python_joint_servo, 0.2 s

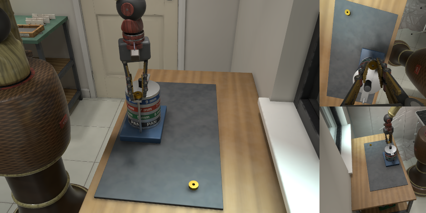R joints 3 11 23 111 0 35 -109, 506 -26 216, 0 0 -100, -96 -28 0, 27. Torso joints 295. Base. Camera 696 -813 709, -12 81 -57, 99 13 -3
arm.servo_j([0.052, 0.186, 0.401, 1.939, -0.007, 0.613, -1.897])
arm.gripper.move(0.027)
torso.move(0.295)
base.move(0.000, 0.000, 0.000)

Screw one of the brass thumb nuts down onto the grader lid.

arm.servo_j([0.050, 0.181, 0.408, 1.938, -0.010, 0.606, -1.343])
arm.gripper.move(0.000)
